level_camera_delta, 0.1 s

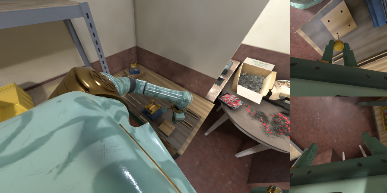R 395 461 -64, 0 100 0, -51 1 86, 110. L 188 585 326, 0 100 0, 2 0 100, 23. Base. Head 60 48. Camera 1547, 0 74 67, 100 0 0

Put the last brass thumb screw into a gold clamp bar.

R500500500 L488468508500478500477 B500500500 E499500
